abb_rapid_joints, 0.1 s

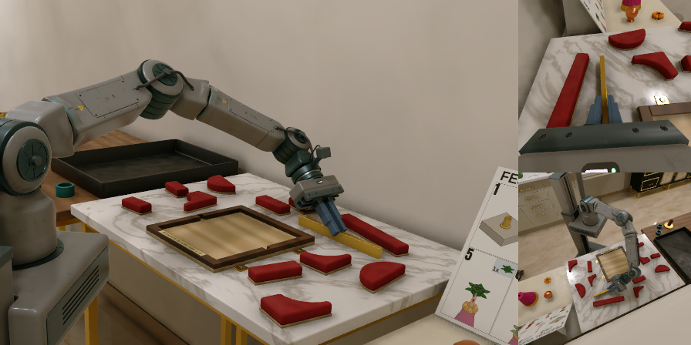R joints 19 77 -47 59 -3 60 -79, 454 -540 27, -54 -52 -67, -69 72 0, 10. Torso joints 505. Base. Camera -892 -479 515, 96 8 -27, 9 -100 4
MoveAbsJ [19.1,76.9,-46.8,59.3,-2.6,59.6,-79.3], vmax, fine, tool0;
g_MoveTo 10.2;
Set_torso [505.1];
Set_base [0.0,0.0,0.0];

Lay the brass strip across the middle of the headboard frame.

MoveAbsJ [19.1,76.6,-46.8,59.5,-2.7,59.6,-79.5], vmax, fine, tool0;
g_MoveTo 6.4;
